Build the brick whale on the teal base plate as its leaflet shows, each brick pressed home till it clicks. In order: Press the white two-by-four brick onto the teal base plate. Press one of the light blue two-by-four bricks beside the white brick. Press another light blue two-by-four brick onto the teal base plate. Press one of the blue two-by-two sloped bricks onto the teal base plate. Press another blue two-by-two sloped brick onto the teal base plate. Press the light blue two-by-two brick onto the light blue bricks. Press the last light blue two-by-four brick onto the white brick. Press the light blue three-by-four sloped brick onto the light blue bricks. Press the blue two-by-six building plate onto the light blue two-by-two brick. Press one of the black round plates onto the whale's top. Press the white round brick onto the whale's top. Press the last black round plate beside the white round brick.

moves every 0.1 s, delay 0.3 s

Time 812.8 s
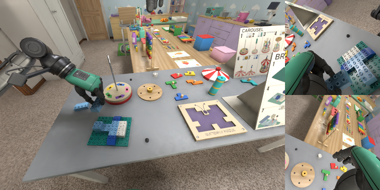C544 R504504334501600500507500600096t515488623i521606624m504606625r487607622l472604602e574495277 L452574316500600500400500507014t514474624i515434625m507455562r490457556l478458551e387557261 E505528

B488524515
B490518511
B494513507
B497507504
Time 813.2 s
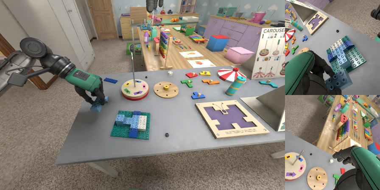C544 R504503334501600500507500600096t515488623i521606624m504606625r487607622l472604602e573495277 L452574316500600500400500507014t514474624i515434625m507455562r490457556l478458551e385557260 E505528

hold
hold
hold
hold
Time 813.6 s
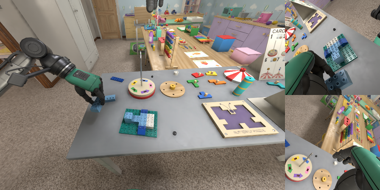C543 R504503334501600500507500600096t515488623i521606624m504606625r487607622l472604602e571495277 L452574316500600500400500507014t514474624i515434625m507455562r490457556l478458551e384557260 E505528

hold
hold
hold
L512501498
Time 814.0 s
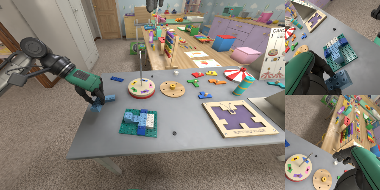C544 R504503334500600500507500600096t515488623i521606624m504606625r487607622l472604602e571495277 L452574316500600500400500507014t514474624i515434625m507455562r490457556l478458551e383557259 E505528

L524503496
L537506494500501500500
L544507493
L550508492500501500500
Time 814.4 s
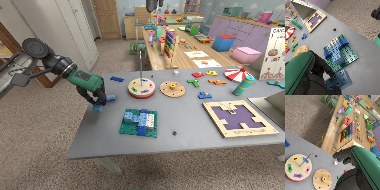C544 R504503334500600500507500600096t515488623i521606624m504606625r487607622l472604602e571495277 L455575316500600500400500507014t514474624i515434625m507455562r490457556l478458551e384557260 E505528

L552508492500502500500
L553508492
L551508492501501500500
L547508493501501499500
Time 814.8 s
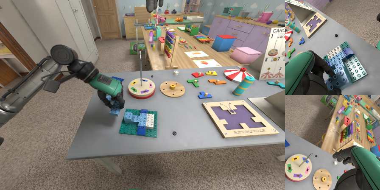C544 R504503334500600500507500600096t515488623i521606624m504606625r487607622l472604602e571495276 L473578313499600499400499509014t514474624i515434625m507455562r490457556l478458551e392563268 E505528

L542509494
L535509495500501499500
L528509495
L518510497
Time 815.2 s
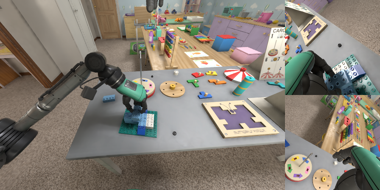C544 R504503334500600500507500600096t515488623i521606624m504606625r487607622l472604602e571495276 L494582311500600500401500511014t514474624i515434625m507455562r490457556l478458551e404568277 E505528

L510511498
L504508499
hold
Lt504468488
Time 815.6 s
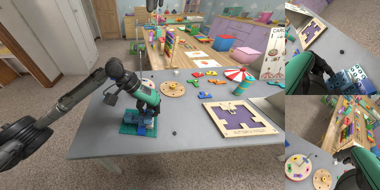C544 R504503334500600500507500600096t515488623i521606624m504606625r487607622l472604602e571495276 L504586309500600499401500512014t514474624i515434625m507455562r490457556l478458551e413570281 E505528

hold
L500500500
L501502501
L502505502499499500500
L502505501
L501504500
